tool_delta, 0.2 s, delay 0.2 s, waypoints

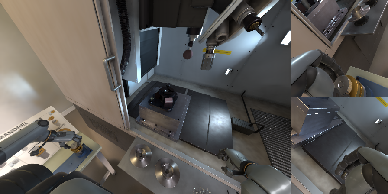R 383 557 158, 1 100 1, 34 -1 94, 30, tips 17 23 124, 26 70 125, 6 70 124, -15 71 121. L -477 659 291, 0 100 0, -88 0 -47, 38, tips 18 -18 124, 26 -72 125, 6 -72 126, -13 -42 57. Base. Head 20 40. Camera 796, 0 64 77, 100 0 0

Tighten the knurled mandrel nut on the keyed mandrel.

R499500500501501500499t500501500i500500500m500499500r500500500 L499502499500500420510t499505500i501493500m500493499r500502509 B500500500 E495497
